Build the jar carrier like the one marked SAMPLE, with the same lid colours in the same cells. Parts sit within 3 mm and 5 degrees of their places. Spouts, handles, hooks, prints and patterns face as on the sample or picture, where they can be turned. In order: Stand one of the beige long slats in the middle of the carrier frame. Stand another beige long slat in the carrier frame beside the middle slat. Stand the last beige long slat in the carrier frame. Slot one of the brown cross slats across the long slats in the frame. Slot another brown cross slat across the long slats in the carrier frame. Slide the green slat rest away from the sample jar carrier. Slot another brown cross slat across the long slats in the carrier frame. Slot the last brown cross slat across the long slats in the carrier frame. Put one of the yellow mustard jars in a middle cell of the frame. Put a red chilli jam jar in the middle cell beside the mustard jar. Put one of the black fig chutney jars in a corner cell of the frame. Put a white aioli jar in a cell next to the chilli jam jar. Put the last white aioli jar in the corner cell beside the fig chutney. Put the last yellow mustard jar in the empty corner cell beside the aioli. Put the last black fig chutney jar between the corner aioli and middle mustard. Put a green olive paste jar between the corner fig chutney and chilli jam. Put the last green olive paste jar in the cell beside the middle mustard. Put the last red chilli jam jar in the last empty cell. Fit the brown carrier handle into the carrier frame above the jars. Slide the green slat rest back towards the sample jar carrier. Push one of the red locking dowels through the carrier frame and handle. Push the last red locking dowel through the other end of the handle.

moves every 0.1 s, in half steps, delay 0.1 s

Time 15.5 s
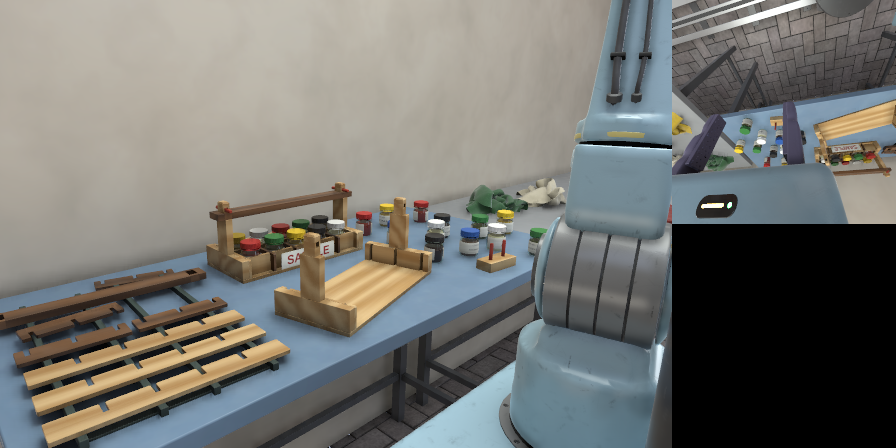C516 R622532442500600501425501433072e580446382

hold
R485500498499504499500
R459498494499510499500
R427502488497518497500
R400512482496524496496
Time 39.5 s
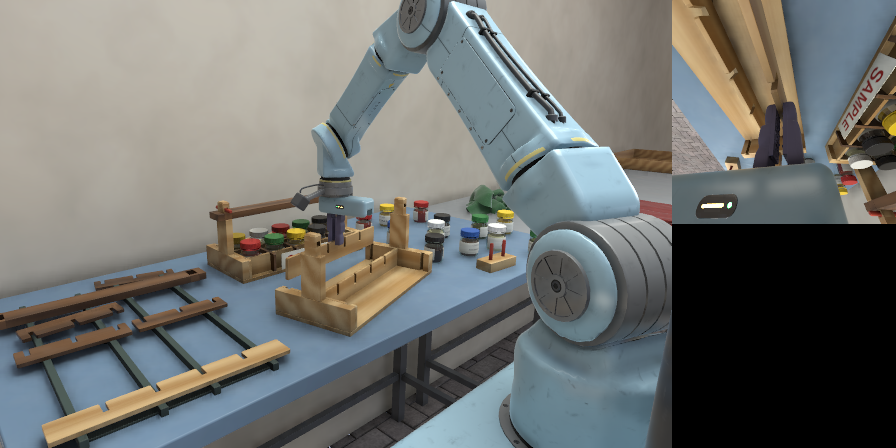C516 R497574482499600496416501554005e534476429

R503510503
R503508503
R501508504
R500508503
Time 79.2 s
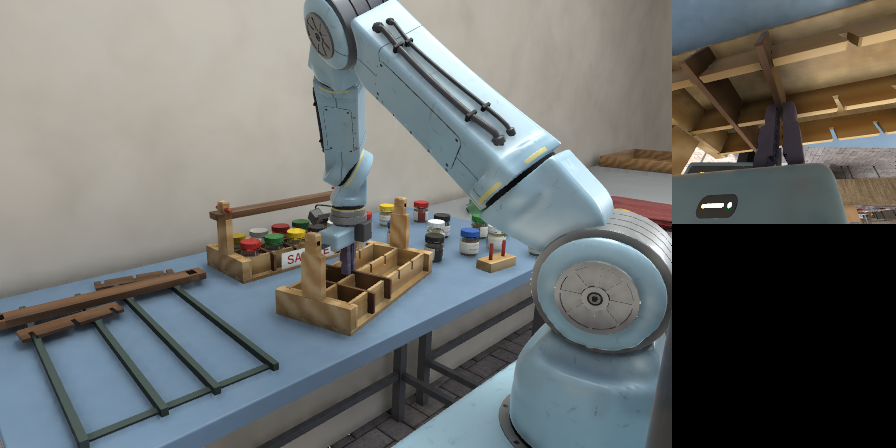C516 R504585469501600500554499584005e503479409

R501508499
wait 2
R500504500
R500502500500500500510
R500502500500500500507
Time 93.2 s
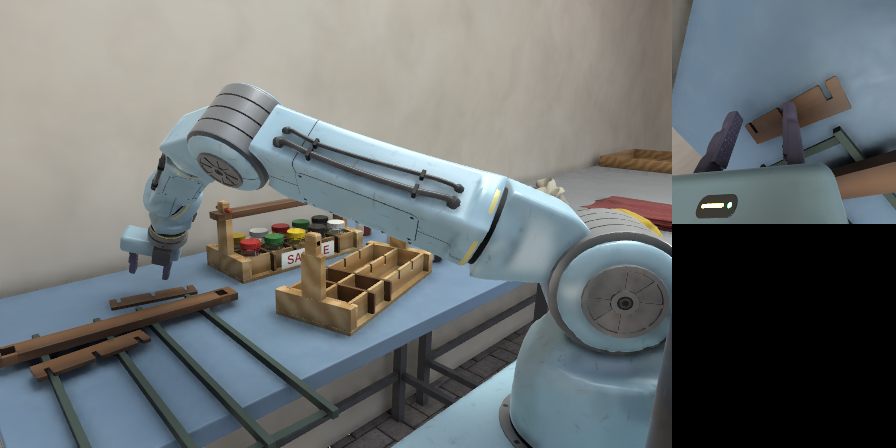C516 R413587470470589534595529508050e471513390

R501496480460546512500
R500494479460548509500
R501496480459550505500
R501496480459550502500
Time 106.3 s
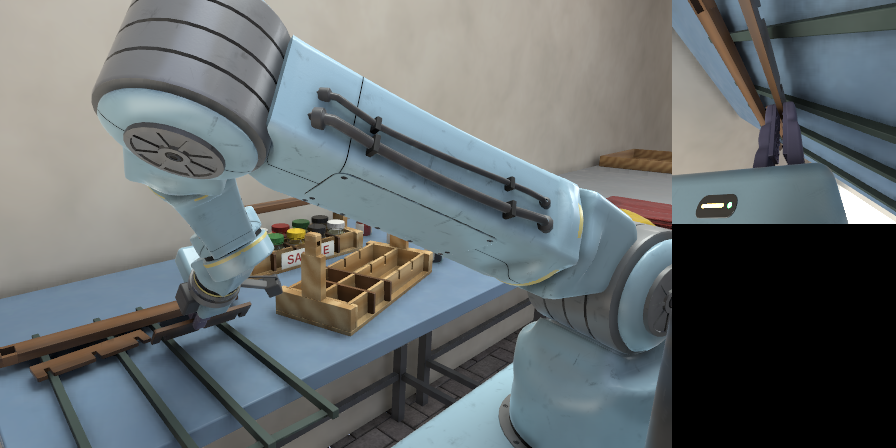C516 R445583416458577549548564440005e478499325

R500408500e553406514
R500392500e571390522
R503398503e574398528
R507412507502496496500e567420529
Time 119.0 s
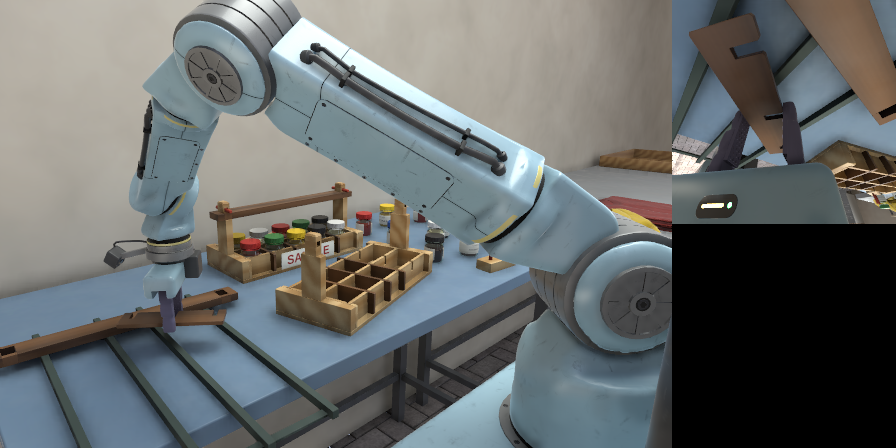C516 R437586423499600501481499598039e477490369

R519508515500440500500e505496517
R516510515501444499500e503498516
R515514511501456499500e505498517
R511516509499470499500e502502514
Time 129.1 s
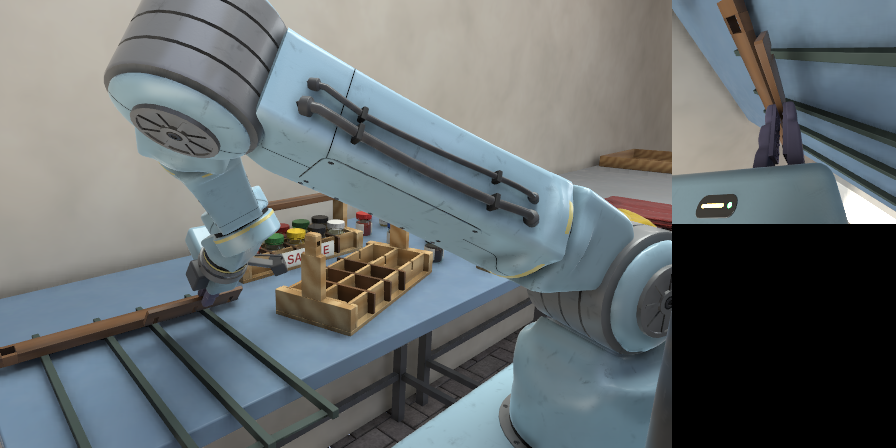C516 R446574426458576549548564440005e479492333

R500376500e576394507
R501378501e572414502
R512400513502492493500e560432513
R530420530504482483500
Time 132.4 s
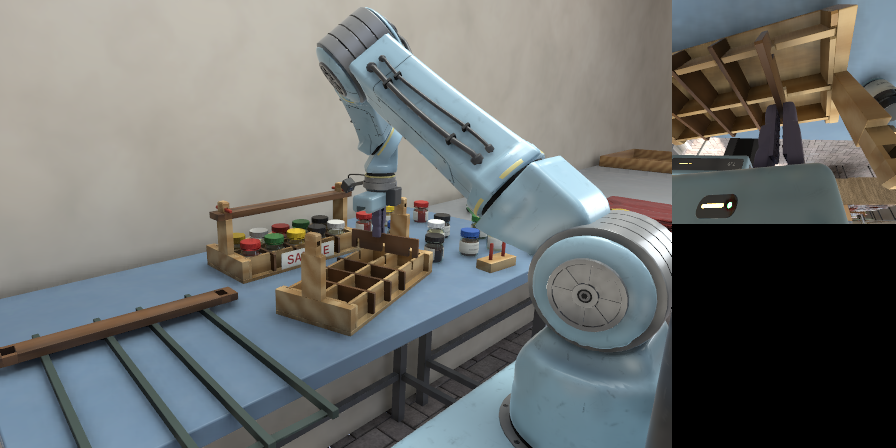C516 R521574495501600501554499584005e506489422

R501518499500500500500
R499522501
R500524500499500501500
R501524499497500503500
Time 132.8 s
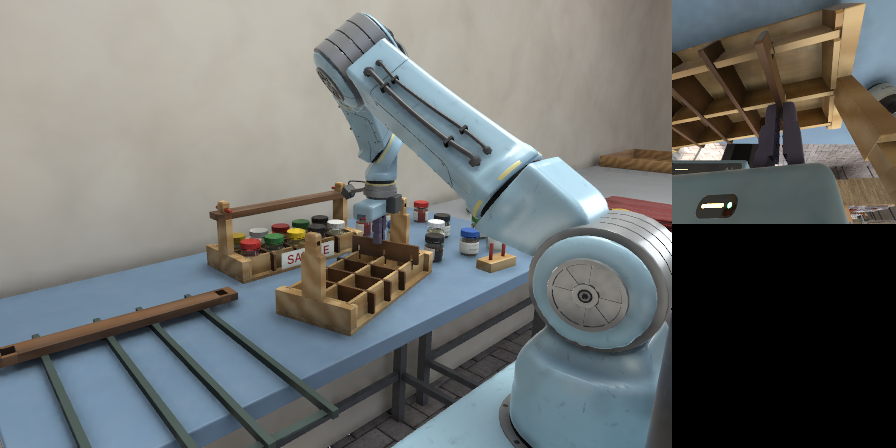C516 R521578495501600502554498584005e506491424

R500526500
R500526500
R500526500
R500522500
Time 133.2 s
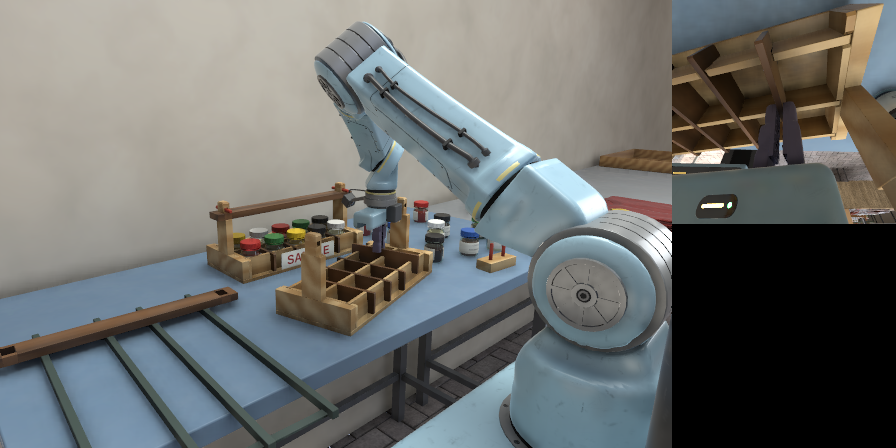C516 R521583495500600500554500584005e506494426

R499516499
R499512499
R499510499
hold
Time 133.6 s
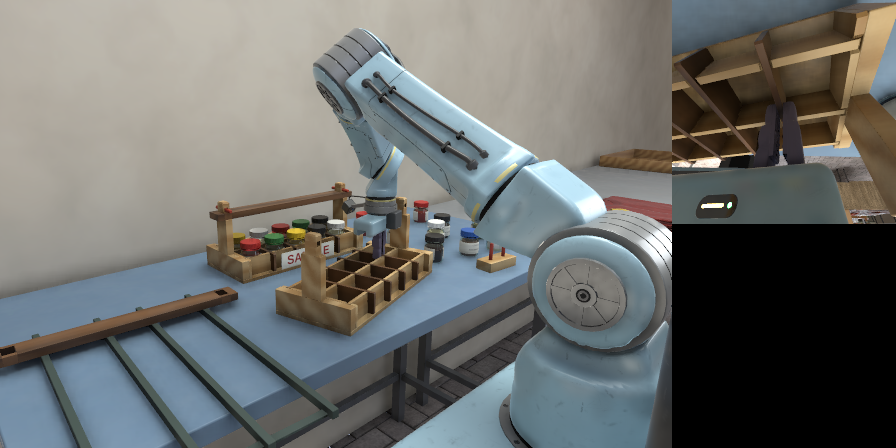C516 R521585495500600501554500584005e505495426

hold
R499504499
R499502499500500500510
R499502499500500500507
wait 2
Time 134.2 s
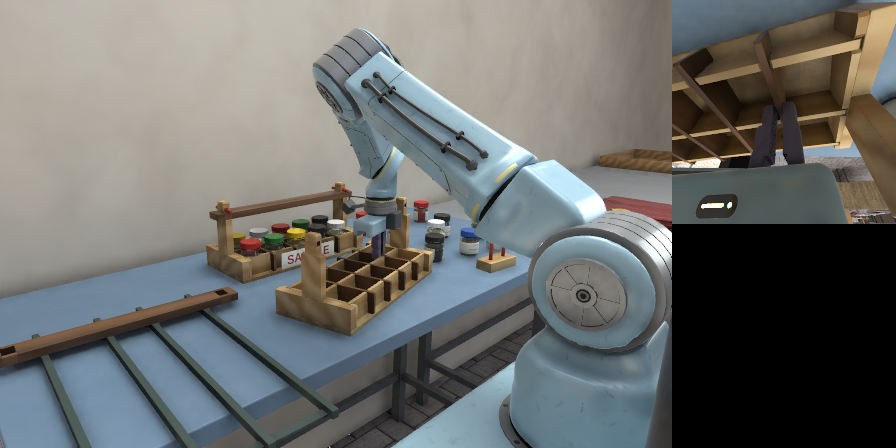C516 R521586495500600501554499584013e505495426

R500500500
R500500503
R501496504
R501482501
R500464500e501486489
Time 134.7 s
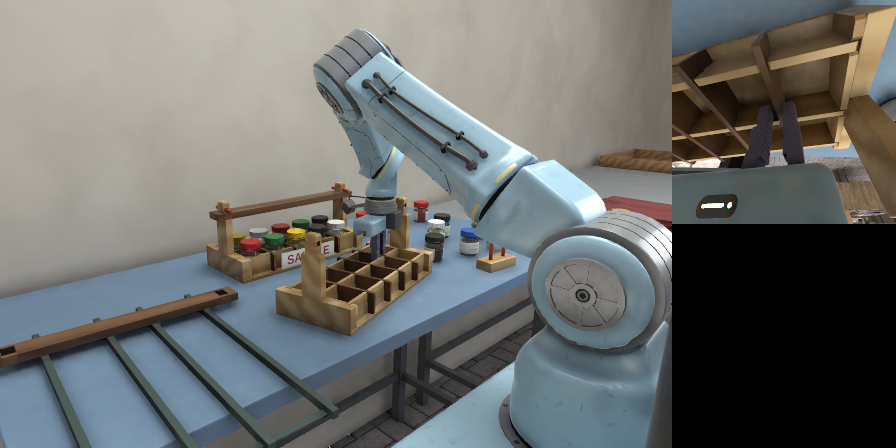C516 R521584496500600501554500584013e506494426

R500444500e504476483
R500426500e509464481
R501408501
R500402500
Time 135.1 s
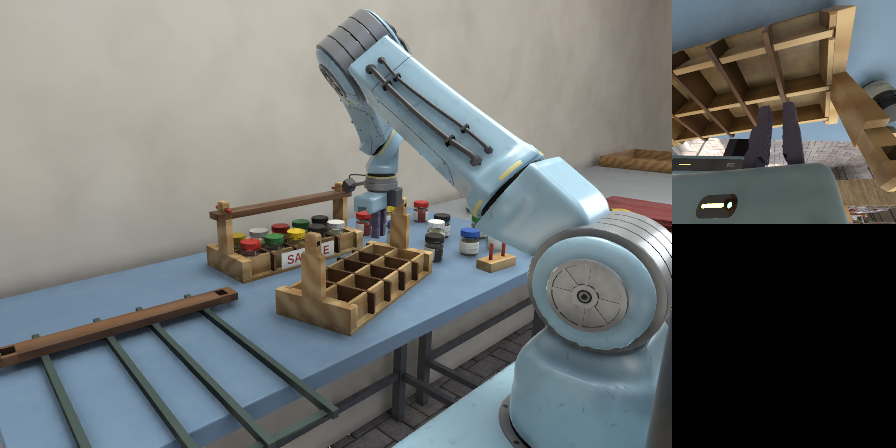C516 R521571496500600501554500584013e507489423

R500406500
R500416500
R500440500
R499462501
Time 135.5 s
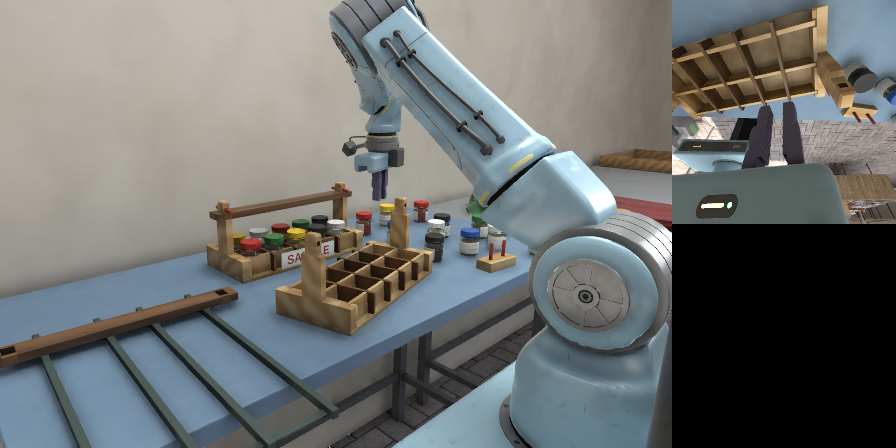C516 R521550496500600501554500584013e512479417

R500482500
hold
R500500500
hold
B500499500
B500493500
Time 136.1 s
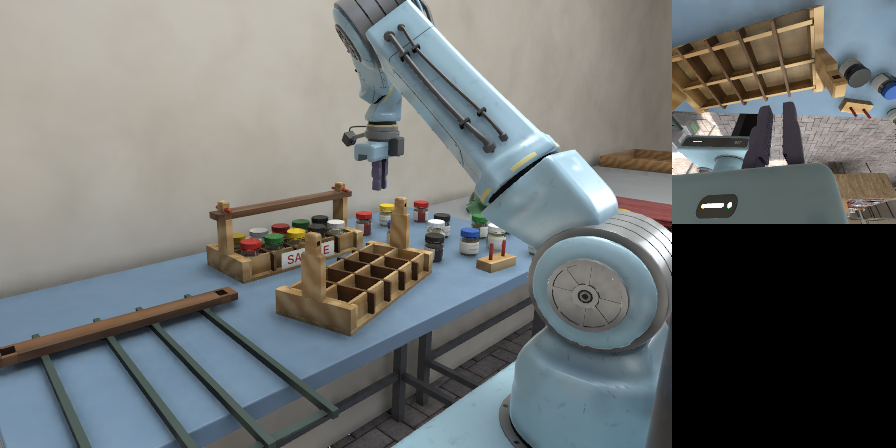C516 R521548496500600501554500584013e512478417

B500481500
B500467500
B500456500
B500448500
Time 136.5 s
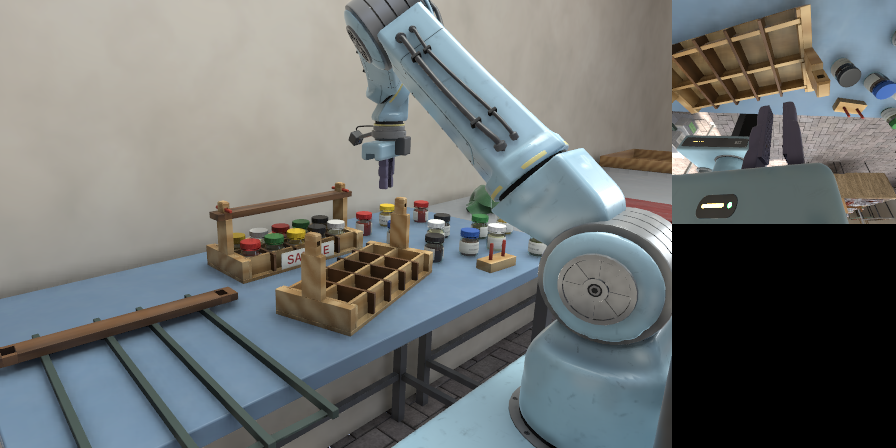C516 R529548502500600501554500584013e522478426

B500443500
B500442501
B500444501
B500450500
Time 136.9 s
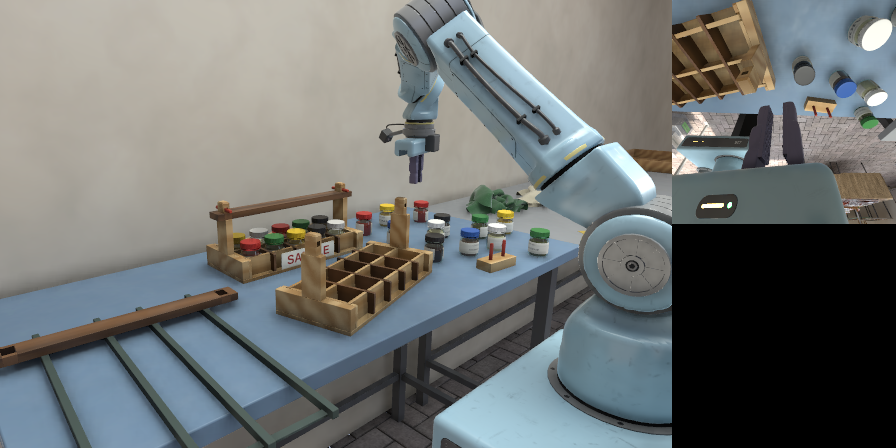C516 R547548519500600501554500584013e541478442

B500458500
B500469500
B500482500
hold
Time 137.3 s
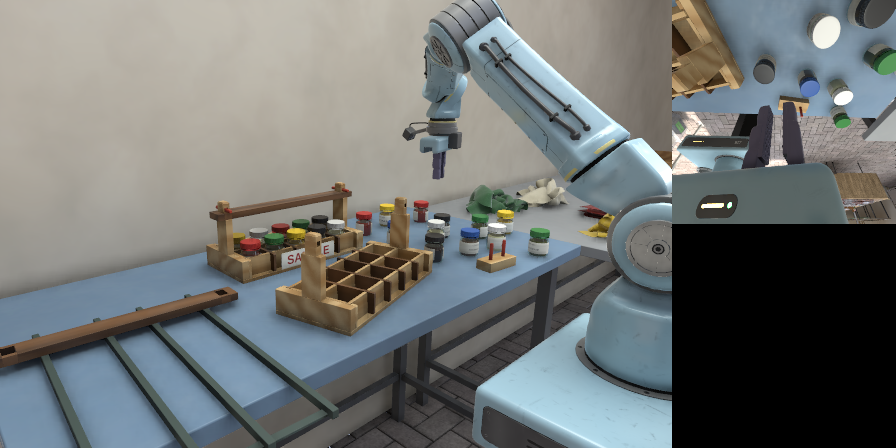C516 R560548531499600500554500584013e552478452

hold
hold
hold
hold
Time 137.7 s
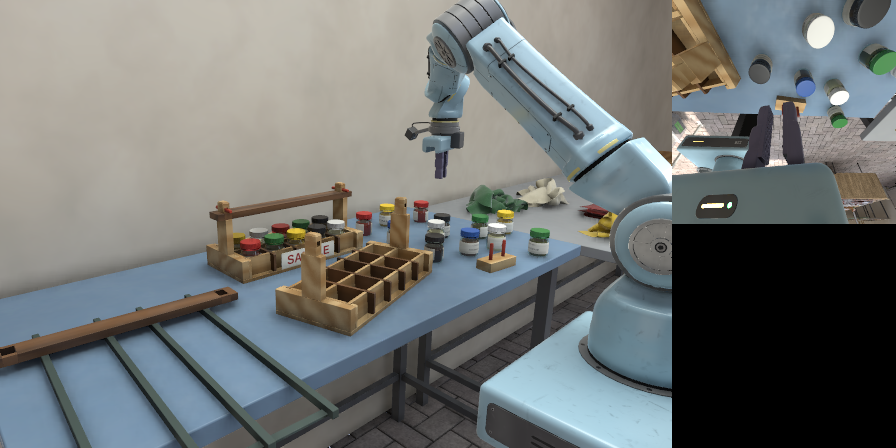C516 R560548530500600501554500584013e551478452

hold
R493496522507508502500
R488492549515518502512
R480504580527530506500
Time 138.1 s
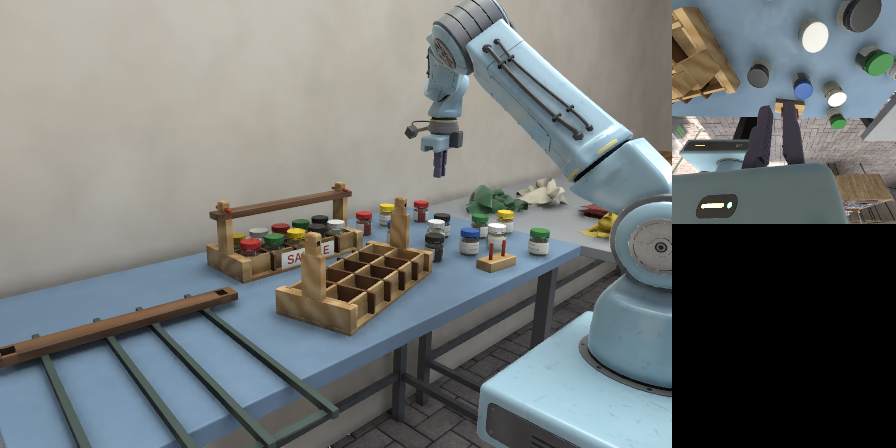C516 R559547534499600504557497582013e551479452

R474520602533538510520
R469530615536542513500
R469534615537542515513
R469536617539542519500
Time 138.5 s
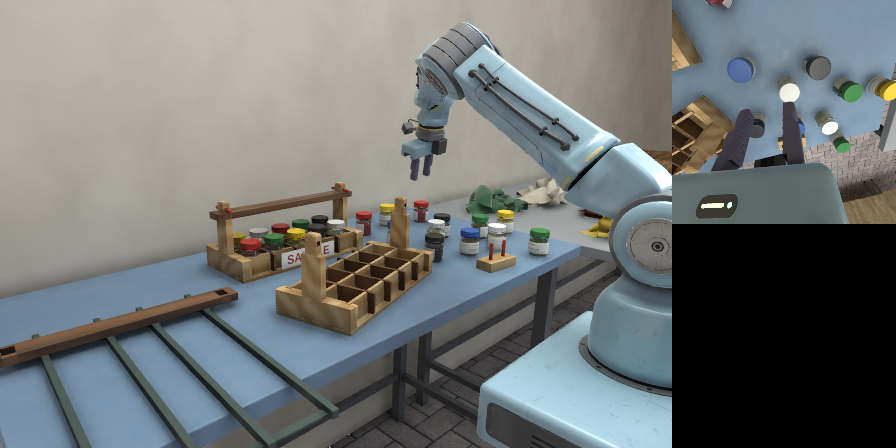C516 R553551556496596528579485560037e549488460

R469540617539540522509
R472542612537536523500
R471544608536534524500
R474546599531530526500
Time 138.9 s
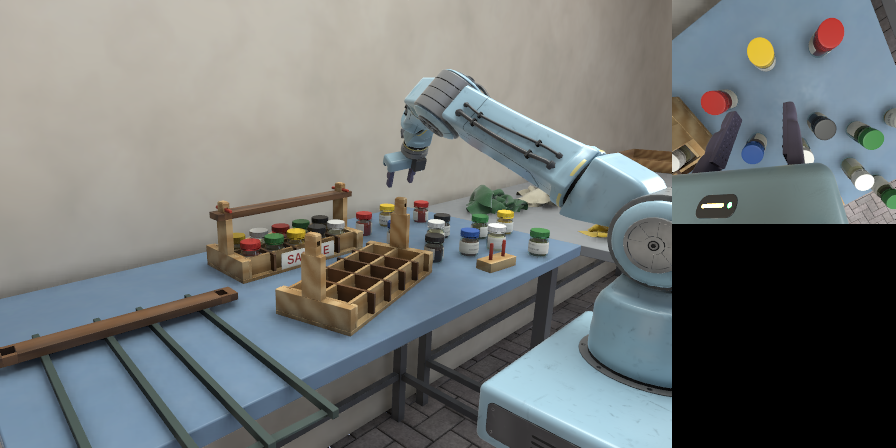C516 R545561583494582557596489526051e549511474

R479546587527526524500
R486540562522518518500
R490532533512508511500
R494516514507502505500
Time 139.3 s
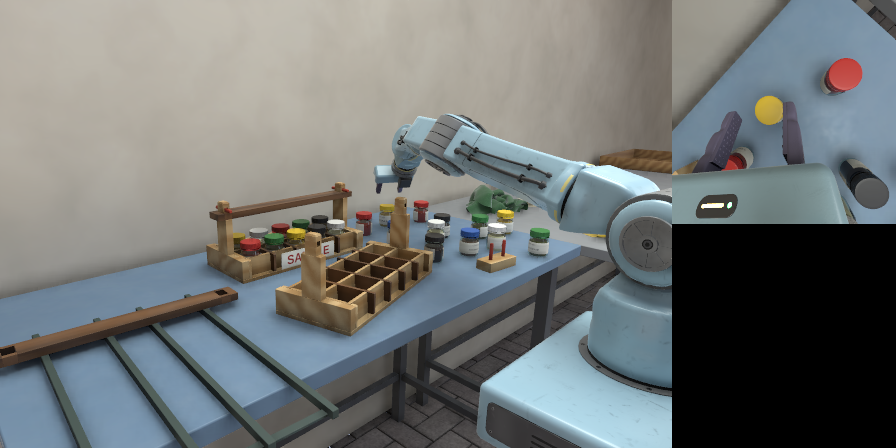C516 R542569596493572569599499512051e553525480

hold
hold
hold
R499522501501502501500
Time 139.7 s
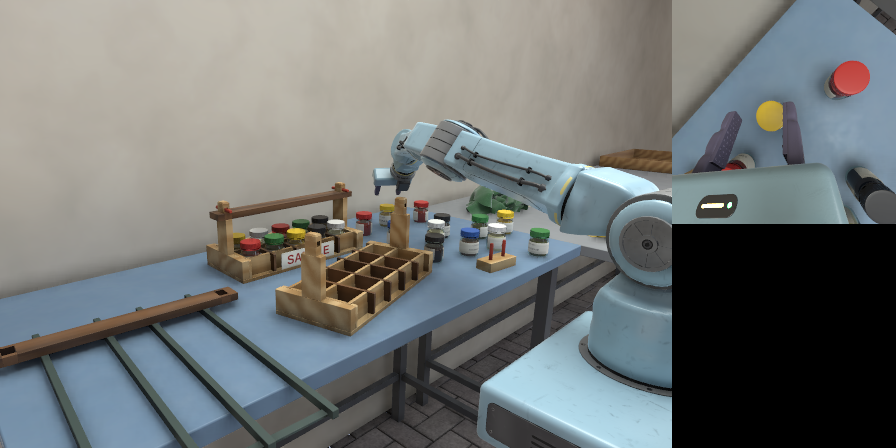C516 R541570598492571570599500512051e554528481

R499542501
R499548501499500501500
R500538500
R499532499
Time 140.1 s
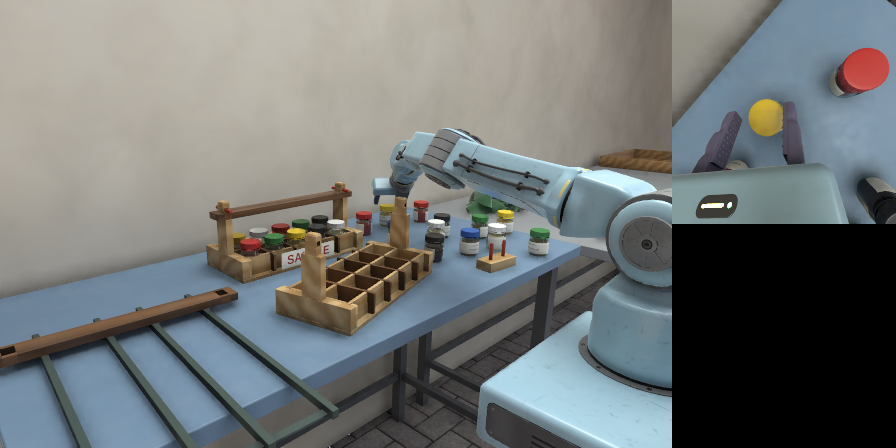C516 R541578598492571570599501511051e554532482

R494522500
R494510500
hold
hold
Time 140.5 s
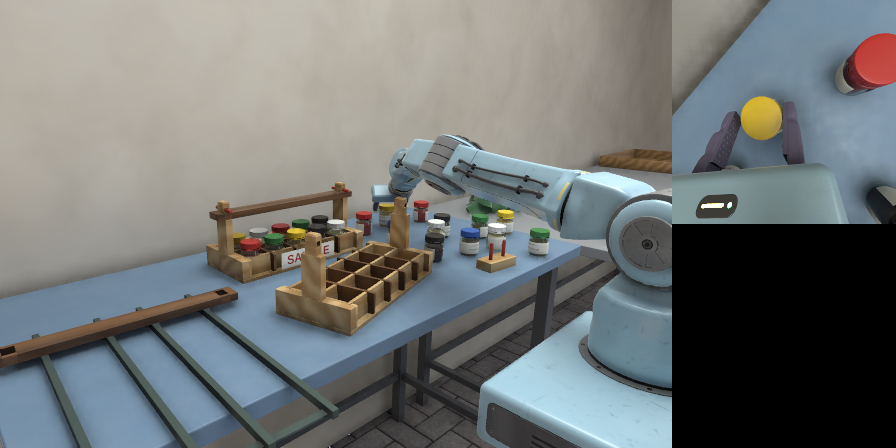C516 R540582598492571570599501511051e554535482

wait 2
R500500500500500500460
R500500500500500500460
R500500500500500500460
R500500500500500500490
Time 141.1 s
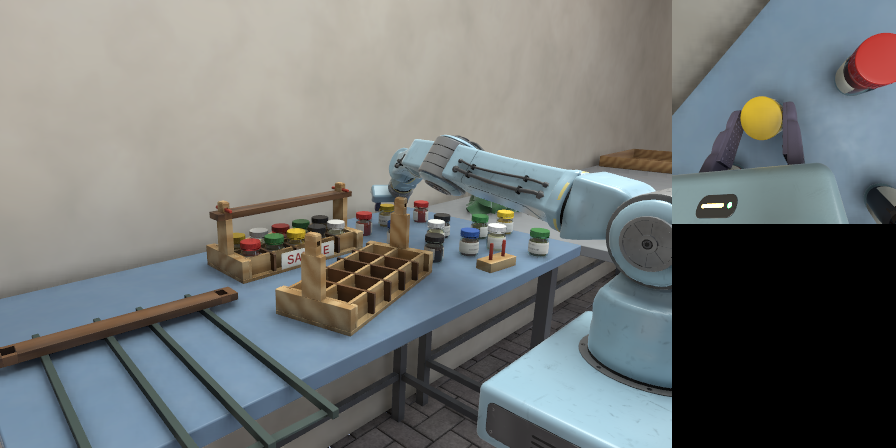C516 R540582598492571570599501511044e554535482

R500496500500500500490
R500476500500500500490
R500450500
R501426499
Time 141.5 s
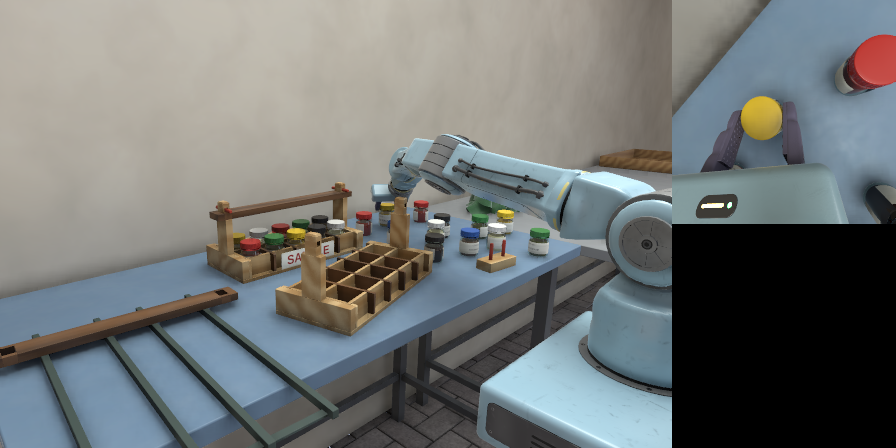C516 R540579598492571570599501511044e554532482

R499412493499498499500
R492414464493486495500
R482426433488472492500
R475438404485460489500
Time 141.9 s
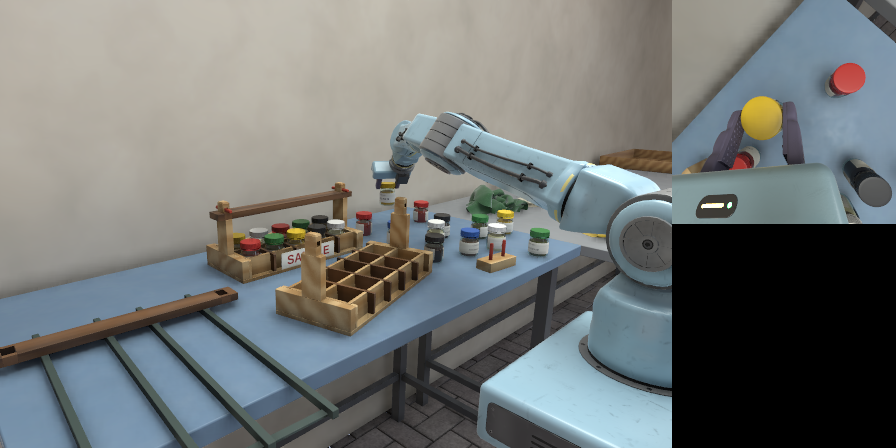C516 R540564594490573568599499516044e552521479

R473450390482452489500
R471458381482448489500
R469462380483446491500
R468466375483444493500
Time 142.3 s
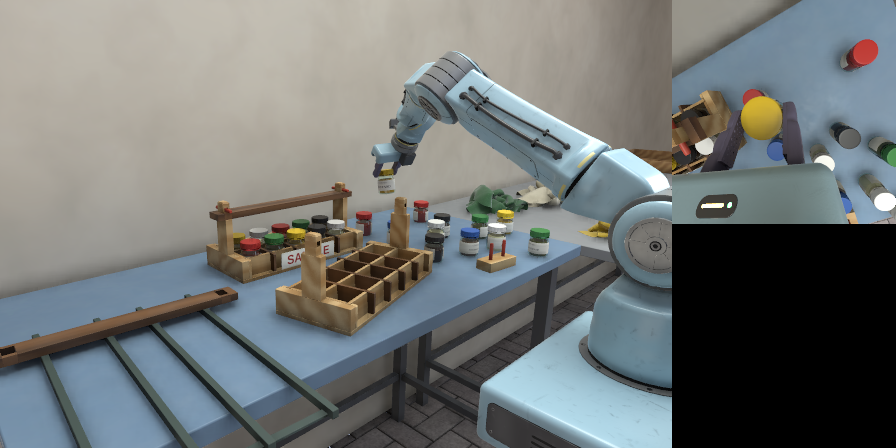C516 R535552572475581553587495548044e548496465

R471468373486442496500
R471470373487442498500
R471472373490442501500
R471476373493440504500
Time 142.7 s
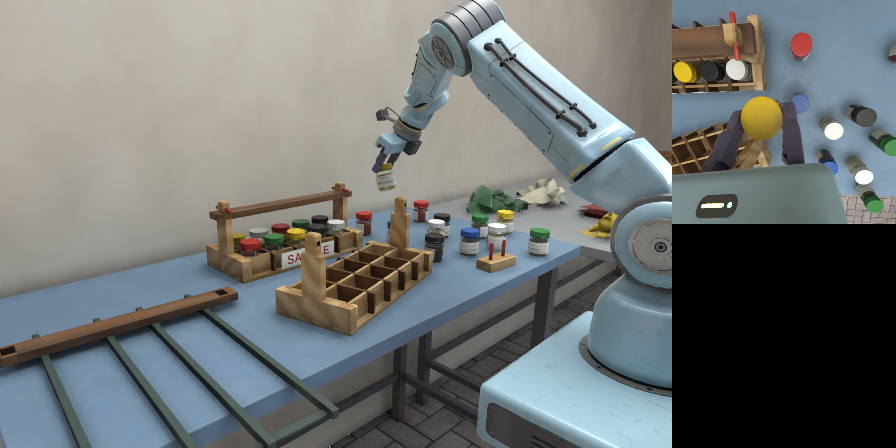C516 R527544541458586528555499584044e552473447

R471478373493440507500
R470480371492440510500
R471484373495442512500
R471486373498442515500
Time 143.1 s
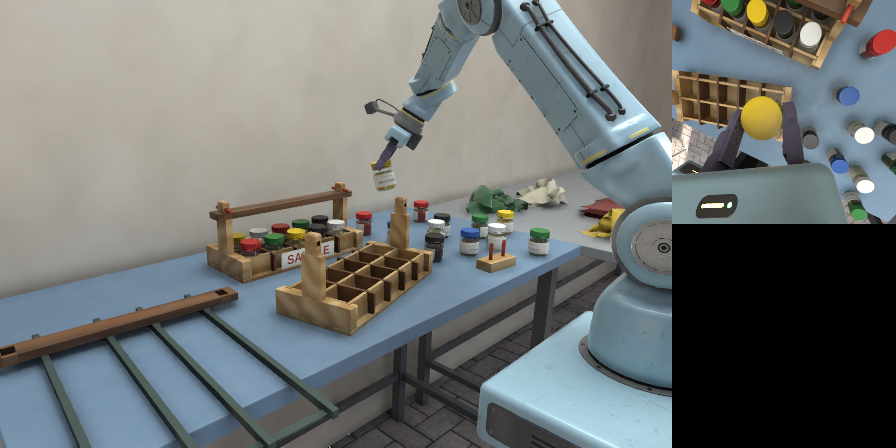C516 R522539516447585506518504598044e558464439

R471490370498442518500
R471498370499442523500e517476465
R475508380499448523500
R481526407500460518500
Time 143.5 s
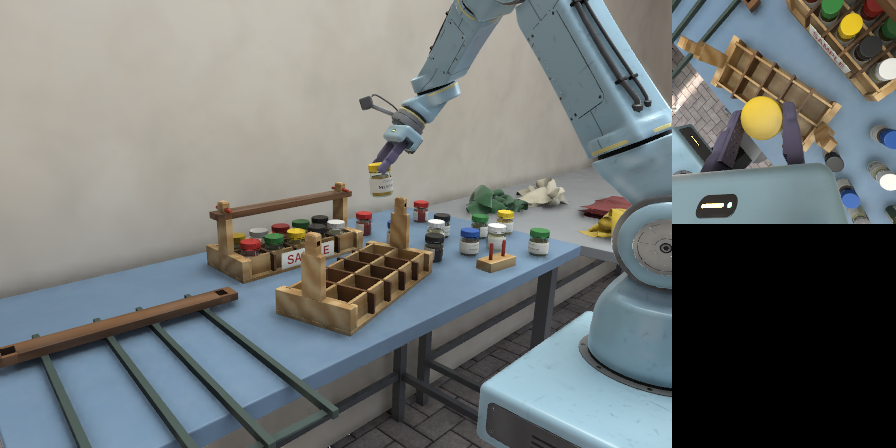C516 R516537488438577481475504597044e564457430

R486544437501472513500
R492568470498486507500
R498582491
R501586499
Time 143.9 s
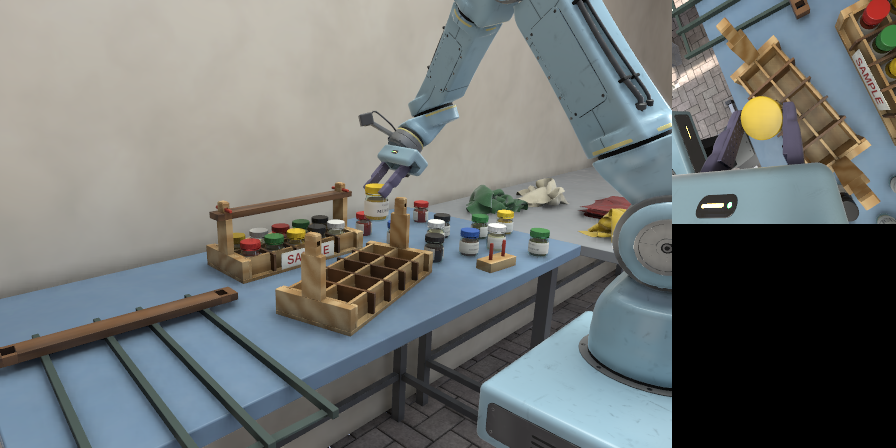C516 R513547474436570468455500589044e562458431

R503584500
R503570500
R501548499
R501524499
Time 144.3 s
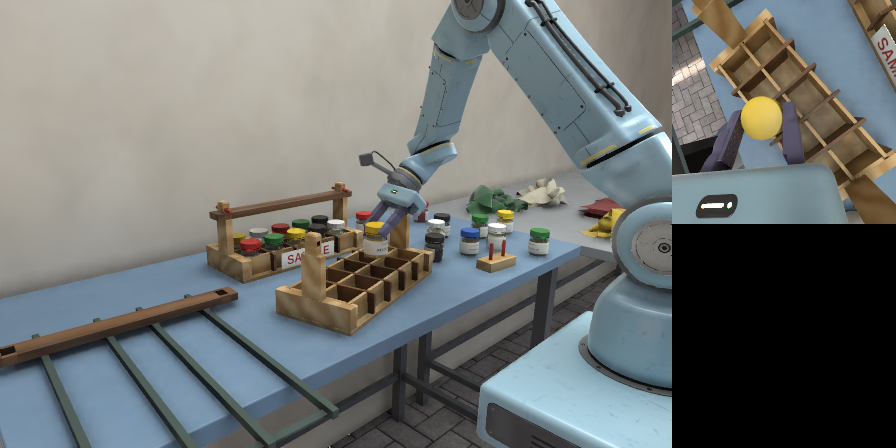C516 R513566473436570467454500589044e554468440

hold
R500500500
hold
hold
hold
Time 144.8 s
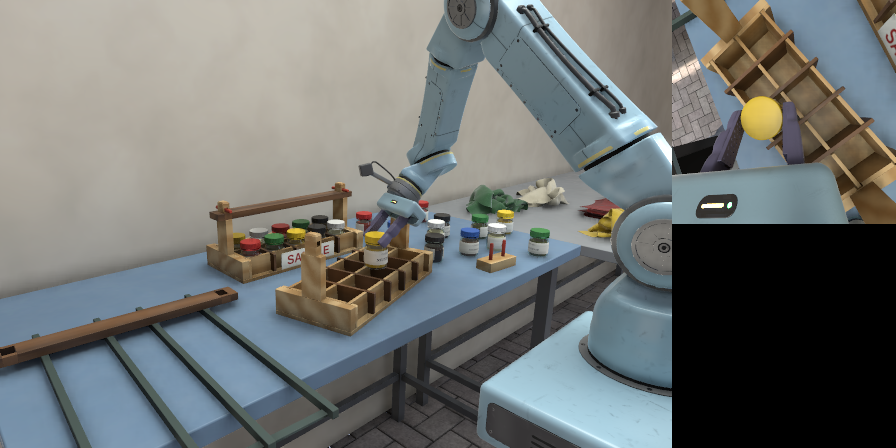C516 R513568473436570468455500589044e553468441

R501512499501500499500
R503528497
R501540499
R503544500e475530517
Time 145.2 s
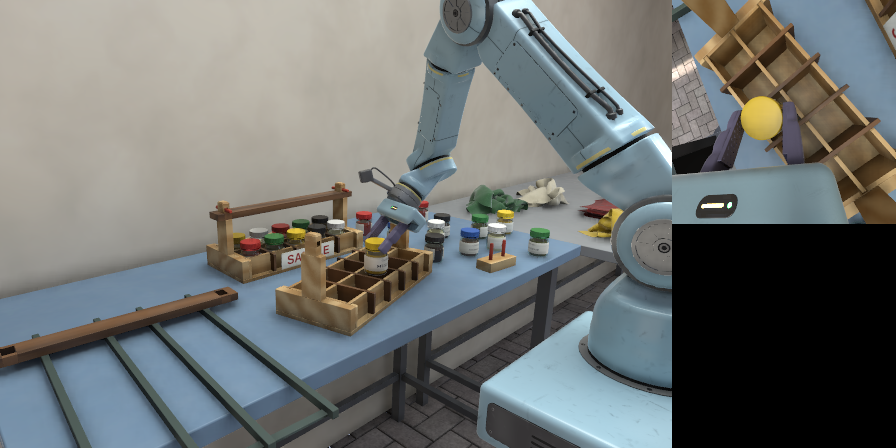C516 R513573473437571468455499589044e551471443

R501538501e478526514
R500528500
R500520500
R500514500
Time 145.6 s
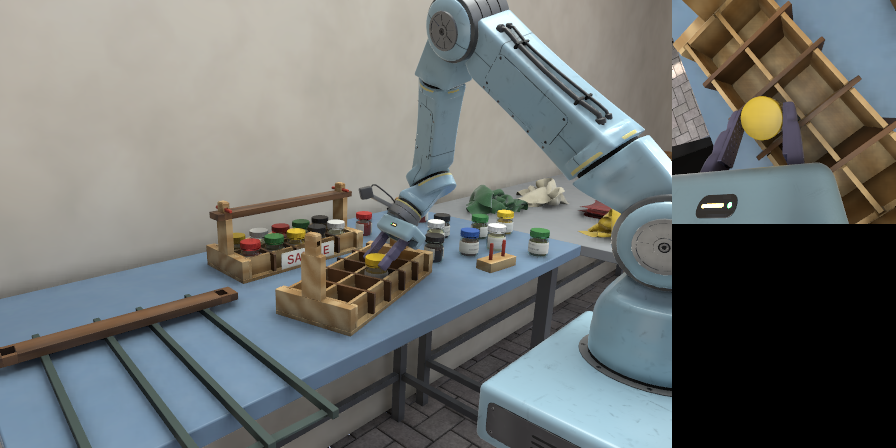C516 R514580473437571468455499589044e548475445

R500506500
hold
hold
R500500500500500500500
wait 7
R500500500500500500510
R500500500500500500506
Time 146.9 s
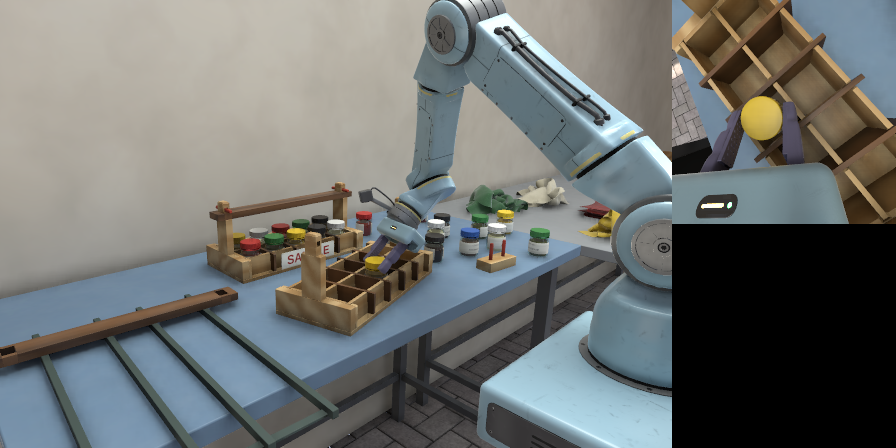C516 R513581473437570468455500589044e547476446

hold
hold
hold
R499500501
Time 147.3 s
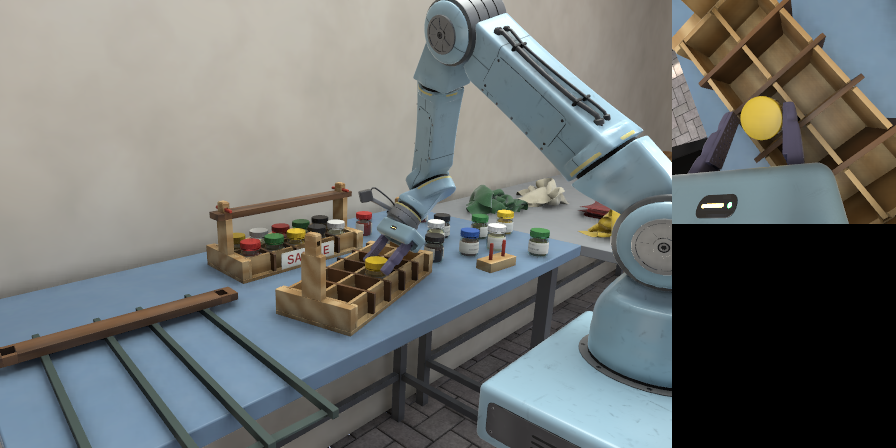C516 R513581473437570468455500589054e547476446

R497498503501500499500
R500480503
R501458501
R500436500
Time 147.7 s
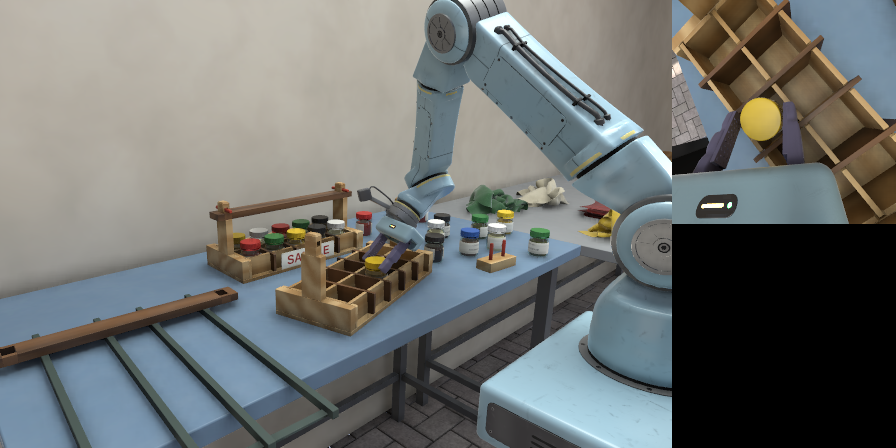C516 R513579474437571468455500589050e548475445

R500424503
R502422514499504496500
R507432534498512491500
R512452573497528484500
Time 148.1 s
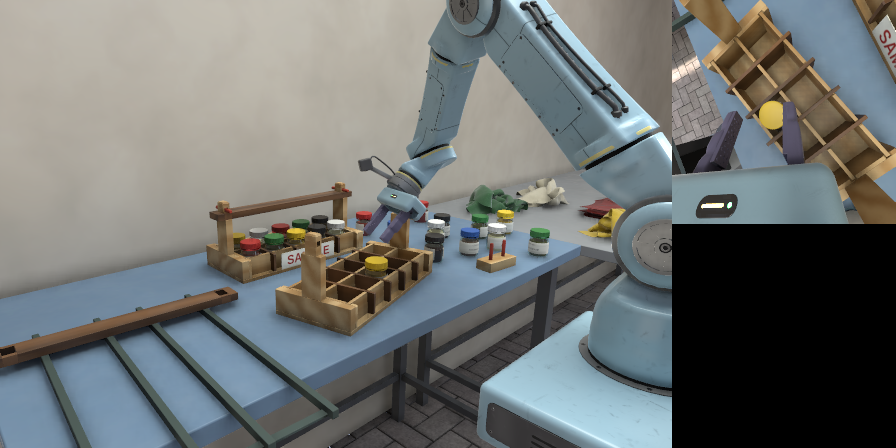C516 R514562476438572470457501590050e556465437

R520472606497540479500
R523490624495546477500
R523500630495550477500e478536536
R522508631497552479500
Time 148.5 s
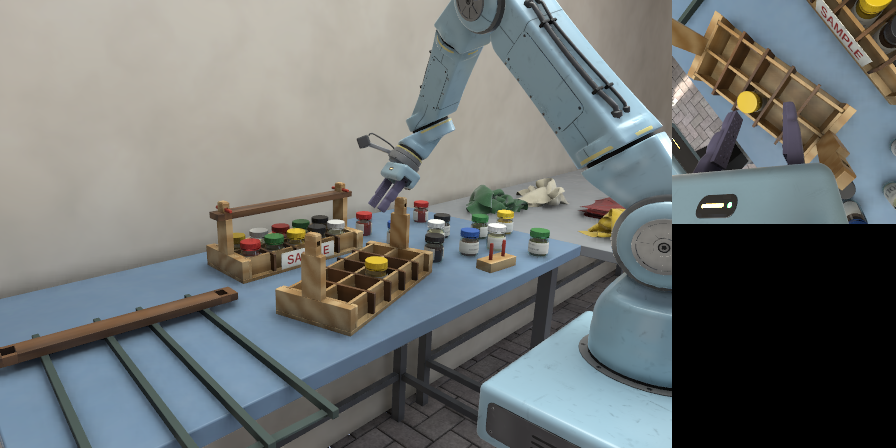C516 R518556499443581485487509599050e554469443

R519512628500552482500
R520516630501552483500
R519520631502552485500
R515524630503552489500
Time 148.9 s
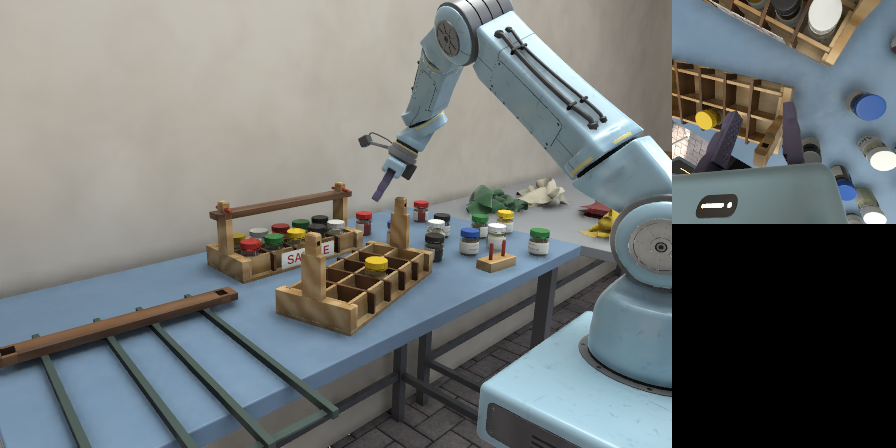C516 R522558524452588502522510597050e551477451

R513524628503550492500
R509526626505548493500
R504530621506544495500
R496528603506534497500
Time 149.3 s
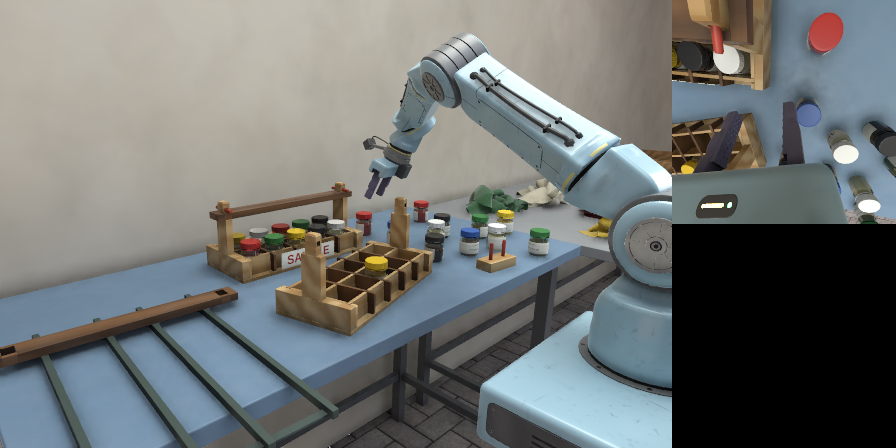C516 R524564555465591521560504580050e549500468

R491526586506526497500
R489524572504520499500
R485522554503514500500
R485516537503508500500
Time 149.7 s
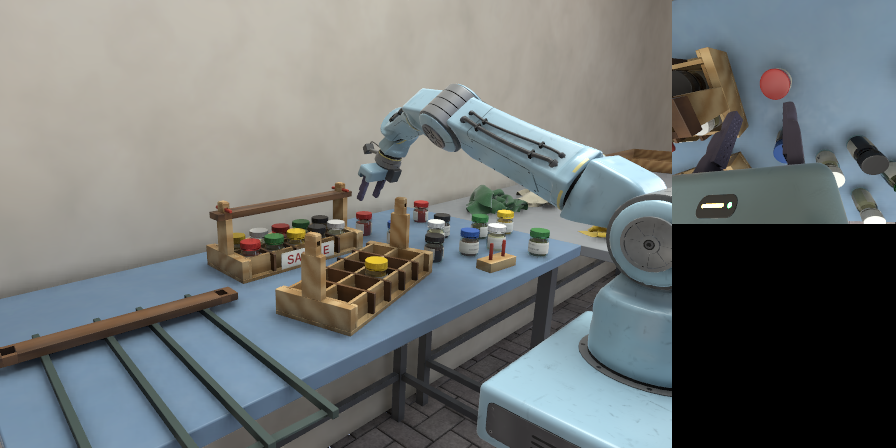C516 R523568572471591530573501568050e553514477

R491510517
hold
hold
R500524500
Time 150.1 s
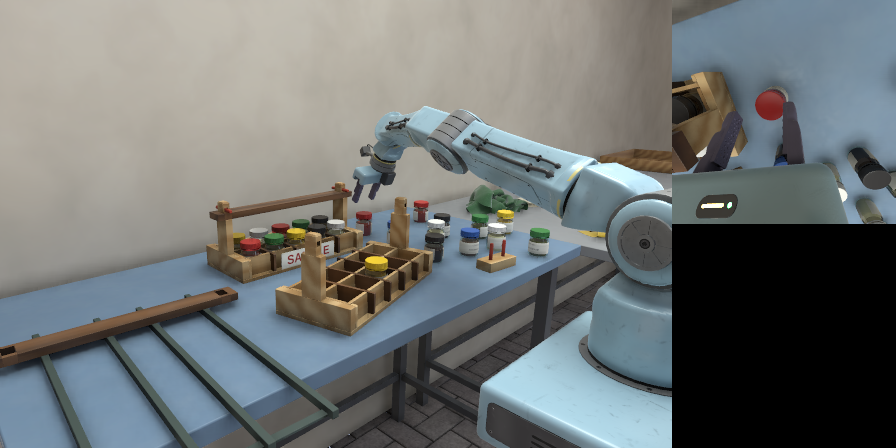C516 R521570576472591532576500565050e557523482

R501546499
R500550497
R499540499
R499530499501500501500
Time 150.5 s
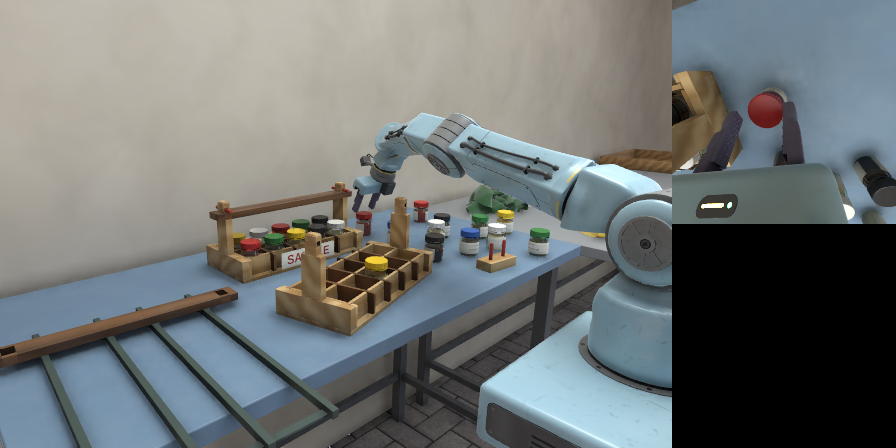C516 R521578576472591532576501566050e555526481

R497524497
R496510496
hold
R500500500
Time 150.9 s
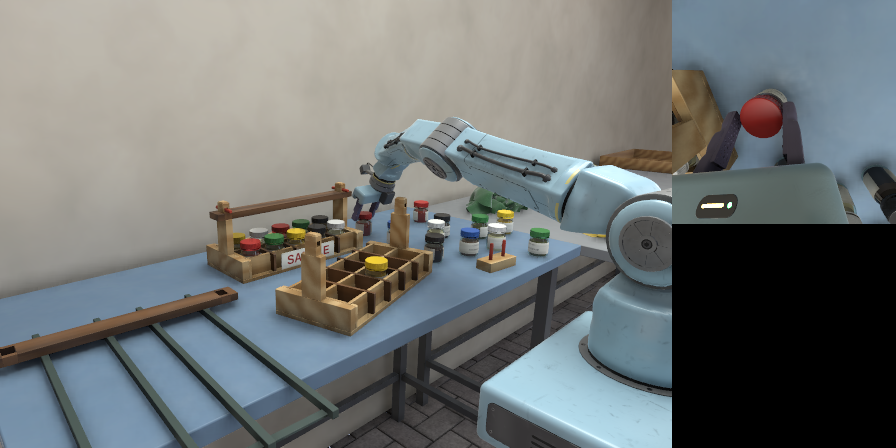C516 R520583576471590532575501566050e553527481

hold
R500500500500500500460
R500500500500500500460
R500500500500500500460
R500500500500500500490
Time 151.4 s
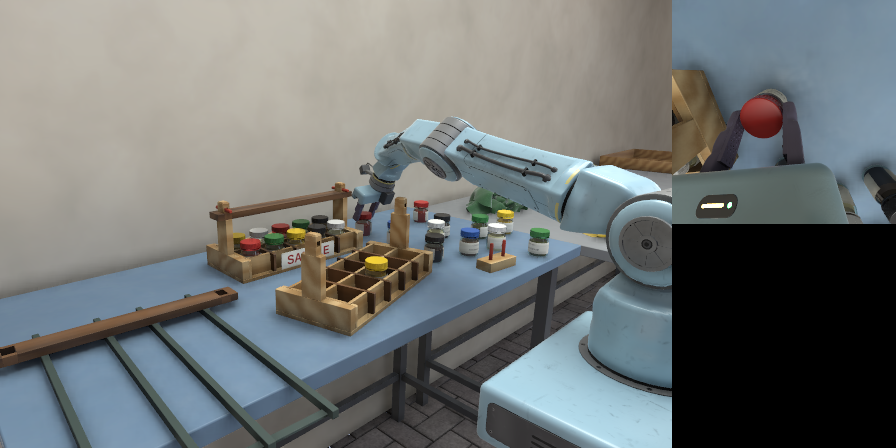C516 R520583576471590532575501566044e553527481

R500496500500500500490
R501478501500500500490
R501456499
R506444489499502499500
